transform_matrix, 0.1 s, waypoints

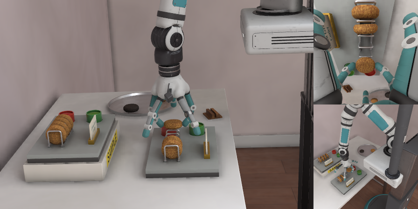R 372 219 86, 0 -5 -100, 62 -78 4, 158, tips 0 -119 127, 110 -36 131, 19 28 147, -69 94 130, -34 -11 147. Base. Camera 234 1607 617, 12 -94 -32, -99 -11 -6
matrix: 0.782 0.623 -0.002 0.372 0.622 -0.781 -0.048 0.219 -0.032 0.036 -0.999 0.086; gripper: 0.158; thumb: 0.000 -0.119 0.127; index: 0.110 -0.036 0.131; middle: 0.019 0.028 0.147; ring: -0.069 0.094 0.130; little: -0.034 -0.011 0.147
base: 0.000 0.000 0.000

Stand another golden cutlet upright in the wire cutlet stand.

matrix: 0.781 0.624 0.009 0.372 0.612 -0.763 -0.211 0.222 -0.124 0.170 -0.978 0.068; thumb: 0.000 -0.119 0.128; index: 0.111 -0.036 0.129; middle: 0.015 0.024 0.145; ring: -0.068 0.094 0.130; little: -0.029 -0.008 0.146
base: 0.000 -0.001 0.000
